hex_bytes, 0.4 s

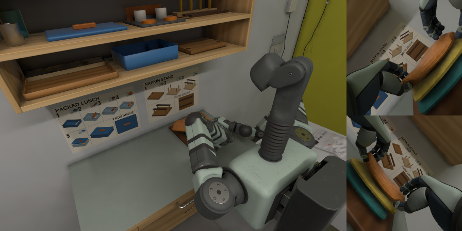R 216 718 940, -47 71 52, -51 -70 50, 27, tips 12 20 105, 18 59 105, 3 59 105, -11 59 102. L 91 721 885, -29 71 64, 27 70 -66, 16, tips 13 -28 104, 18 -57 105, 3 -55 105, -10 -51 102. Base. Camera 800, -3 55 83, 100 6 0

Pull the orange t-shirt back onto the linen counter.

80C7D97D28A781680C77B7FF7A98008008598008008598008008568007FD8127E974481180174E7FE8CD803801785808800753808800747800800800800
